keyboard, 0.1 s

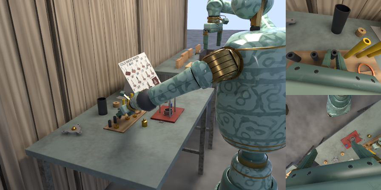R 372 237 1352, 0 100 0, -76 0 -65, 110. L -161 612 1309, -60 61 51, 64 0 76, 17. Base. Camera 654, -1 36 93, 100 4 0

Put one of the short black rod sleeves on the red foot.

L> d3 r14 s1 x4
